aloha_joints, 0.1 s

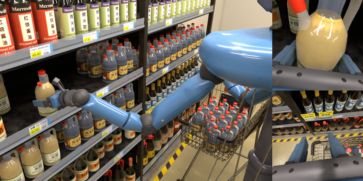R joints -18 33 90 19 -89 154, 660 55 1085, 41 49 -77, 77 -64 0, 52. L joints 84 40 83 37 -56 148, 263 934 1226, 58 77 -26, 80 -60 -1, 94. Torso joints 731. Camera -773 688 1769, 88 -15 -45, -17 -99 1
[1.473, 0.702, 1.444, 0.646, -0.984, 2.587, 1.00, -0.322, 0.584, 1.575, 0.338, -1.552, 2.686, 0.55, 0.731]

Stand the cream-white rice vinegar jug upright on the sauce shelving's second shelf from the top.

[1.478, 0.689, 1.468, 0.645, -0.998, 2.592, 1.00, -0.321, 0.584, 1.577, 0.339, -1.554, 2.686, 0.55, 0.731]
